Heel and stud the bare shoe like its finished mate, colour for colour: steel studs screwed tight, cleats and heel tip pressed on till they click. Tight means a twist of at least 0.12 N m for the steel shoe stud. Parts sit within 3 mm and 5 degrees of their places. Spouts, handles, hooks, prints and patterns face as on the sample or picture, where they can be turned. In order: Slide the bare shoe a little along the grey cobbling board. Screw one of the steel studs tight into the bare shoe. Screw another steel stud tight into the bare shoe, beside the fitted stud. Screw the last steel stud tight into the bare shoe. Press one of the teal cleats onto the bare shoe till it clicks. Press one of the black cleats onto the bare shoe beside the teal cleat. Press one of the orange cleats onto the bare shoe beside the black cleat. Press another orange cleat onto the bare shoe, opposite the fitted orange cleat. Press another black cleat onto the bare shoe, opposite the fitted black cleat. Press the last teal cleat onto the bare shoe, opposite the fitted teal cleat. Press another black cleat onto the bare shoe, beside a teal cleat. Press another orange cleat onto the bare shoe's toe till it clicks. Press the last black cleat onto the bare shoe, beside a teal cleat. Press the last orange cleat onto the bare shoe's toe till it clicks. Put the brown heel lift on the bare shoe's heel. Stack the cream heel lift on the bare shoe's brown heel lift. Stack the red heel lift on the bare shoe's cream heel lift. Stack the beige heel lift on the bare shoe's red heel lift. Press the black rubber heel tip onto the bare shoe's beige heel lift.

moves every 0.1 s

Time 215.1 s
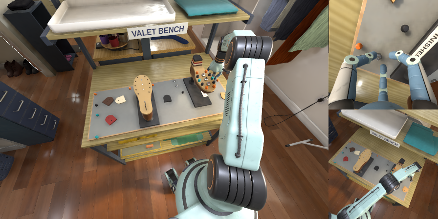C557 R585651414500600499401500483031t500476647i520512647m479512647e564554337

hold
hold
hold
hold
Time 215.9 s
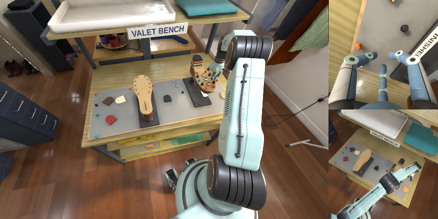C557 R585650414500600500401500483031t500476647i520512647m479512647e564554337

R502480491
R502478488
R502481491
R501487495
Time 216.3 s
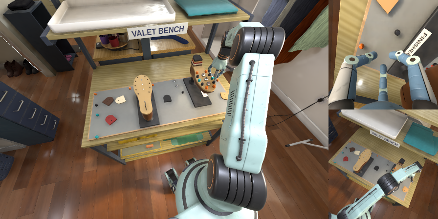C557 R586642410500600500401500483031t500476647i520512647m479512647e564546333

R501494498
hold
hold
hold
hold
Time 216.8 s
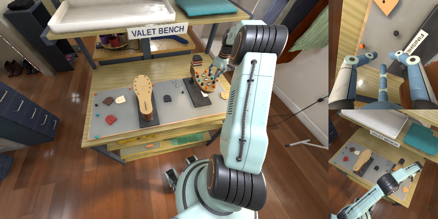C557 R586640409500600500401500483031t500476647i520512647m479512647e564545332

B499498501
B498492504
B497484509
B495476512
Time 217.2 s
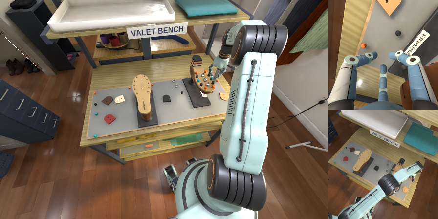C557 R586640409500600500401500483031t500476647i520512647m479512647e563545332

B494472514
B494471515
B495474513
B496480510
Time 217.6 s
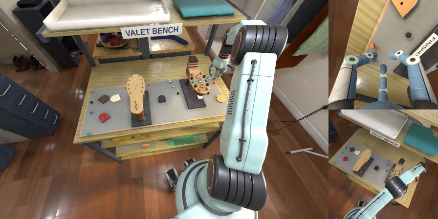C557 R586640409500600500401500483031t500476647i520512647m479512647e562545332

B497488506
hold
hold
hold
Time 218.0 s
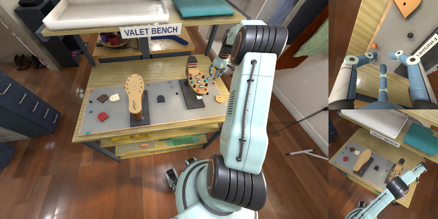C557 R586640409500600500401500483031t500476647i520512647m479512647e564545332

hold
hold
hold
hold
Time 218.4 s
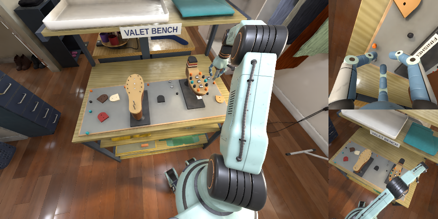C557 R586640409500600500401500483031t500476647i520512647m479512647e564545332

R498506504
R496513509
R493519517500499500500
R493522523
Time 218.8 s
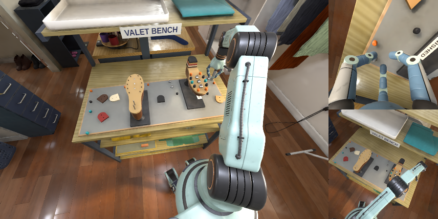C557 R584646415500600499402500483031t500476647i520512647m479512647e564551336

R498516526
R504508525501499500500
R505505518
R504505510
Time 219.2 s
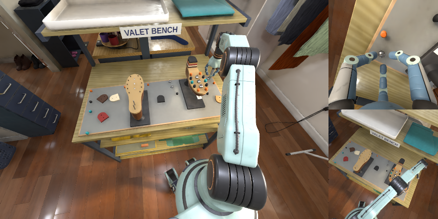C557 R585651424500600500402500482032t500476647i520512647m479512647e565565342

R502503504
hold
hold
hold
hold
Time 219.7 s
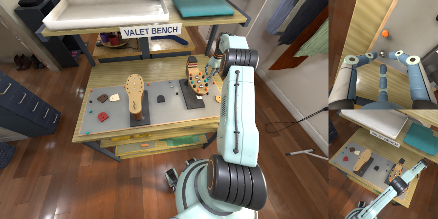C557 R585651424500600500402500482032t500476647i520512647m479512647e566567342

hold
hold
R499506502t500505500i496497500m505497500
R498512503
R499513502t500505500i496497500
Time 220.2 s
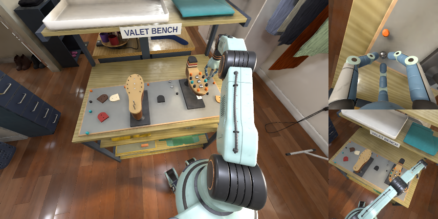C557 R585654425500600500402500482023t500480647i517510647m483510647e566569343

R500509501t500505500i495497500m505497500
R500505500t500505500i495498500m505497500
Rt500505500i495498500m505497500
Rt500505500i495497500m505497500
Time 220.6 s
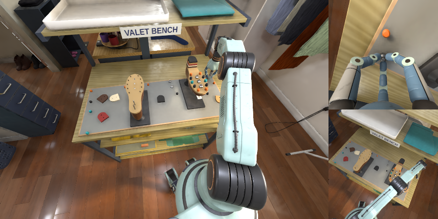C557 R585656425500600500402500482011t500486647i512507647m488507647e566571343

Rt500505500i495497500m505497500
Rt500505500i495497500m505497500
Rt500502499i498499499m503498498
Rt500504497i494496496m507496495
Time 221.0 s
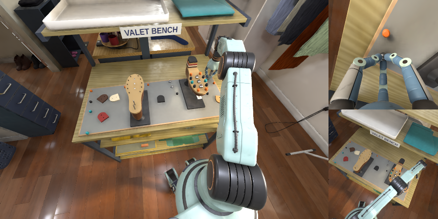C557 R585656425500600500402500482007t500488647i510506648m490506648e566570343

Rt500507496i490494494m510494493
R500499500i491495494
R499493497500497500500t500505498i493497496m507496496
R498486492500493500500t500504498
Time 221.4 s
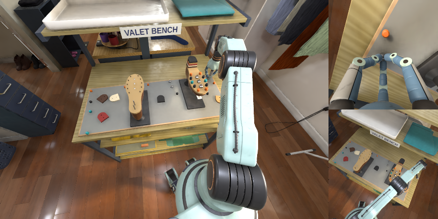C557 R584654424500600500402500478007t500489646i510505647m490506647e566569343

R496480483500489500500
R493475473499486500500
R488469463499484500500
R484463457500483500500t500505497i492496495m509495495
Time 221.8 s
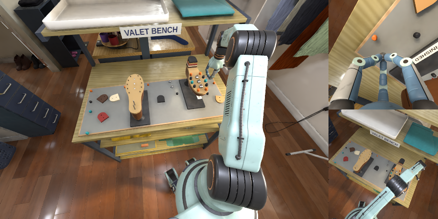C557 R581642411500600500409500458007t500489646i510505647m490506647e562550335

R482457459500484500500t500506497i491495495m510494494
R480452466499484500500
R476448475498484500500
R472446482498484500500
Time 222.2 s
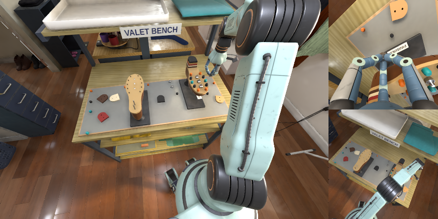C557 R571621397500600500422500437006t500489646i510505647m490506647e555529319

R466448486499484500500
R460453487499484500500
R451465486499484500500
R444478485499484501500
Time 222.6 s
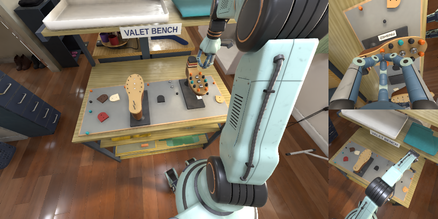C557 R552603391501600500440500420006t500489646i510505647m490506647e547519308

R441489484499484501500
R440497483500484500500
R440502482500484500500
R440504482499484501500t500505498i492496496m509494495
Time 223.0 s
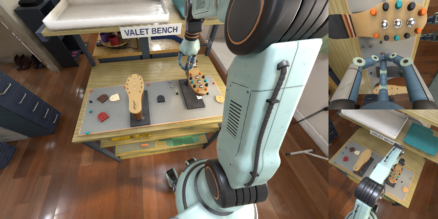C557 R526602383501600500461500408006t500489646i510505647m490506647e539515301

R439505482499484501500t500506497i491496495m510494494
R440505483500485501500
R440505483500485501500
R439505482500484501500m510493494
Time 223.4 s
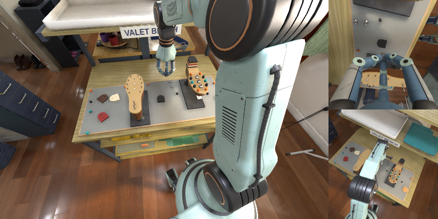C557 R499604375501600500484500401006t500489646i510505647m490506647e531515299

R439504483500484501500t500505498m509494495
R439504483499484501500t500506497i491495495m510494494
R443506483499484501500
R447506484500484501500
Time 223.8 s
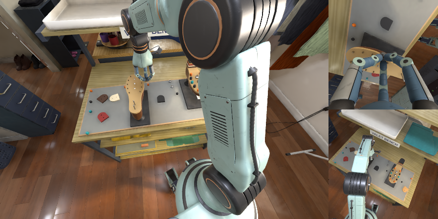C557 R473606367501600500509499400006t500489646i510505647m490506647e522518299

R455507487500485501500t500505498i492496496m508495495
R466508490500486501500i491496495m509494494
R478509494500489501500i492496496m508495496
R488509497500493501500i493497497m507495496
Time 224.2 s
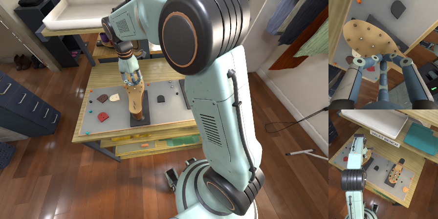C557 R460610363500600500528500404006t500489646i510505647m490506647e515522300

R495505499500496500500t500504498i494497497
R499501499500499500500
hold
hold
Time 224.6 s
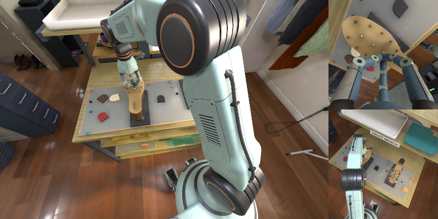C557 R459611363500600500530500404006t500489646i510505647m490506647e514522301

hold
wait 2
R501505499
R501510498
R501509499
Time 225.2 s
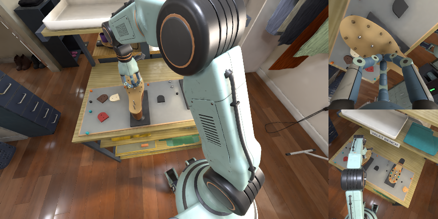C557 R459613362500600500530500404006t500489646i510505647m490506647e514522301

R500506500
R500505500
R500504500
R500502500
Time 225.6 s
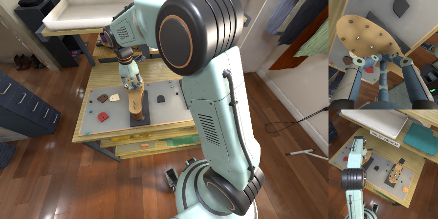C557 R459615362500600500530500404006t500488647i509505646m490506647e514523301

Rt500506497
Rt500507497i494497497m508495496
Rt500508496i493496496m509494495
Rt500509496i492496496m510494494
R500502501500501500500i491495495m511493493
R500502501500502500500t500509495
R500502501500505500500t500508496i489495494m512493493
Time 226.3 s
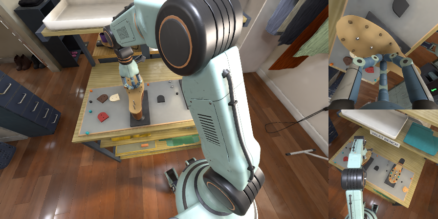C557 R459615362500600500527500404006t500489646i509505646m490506647e513523302

R500502501500511500500
R500502501500529500500
R500502501501547500500
R500502501501555500500
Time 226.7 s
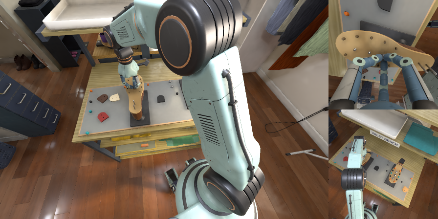C557 R459615363500600500477500403006t500489646i509504646m491508647e513523302

R500502501500558500500
R500502501500558500500
R500502501500558500500
R500502500501557500500
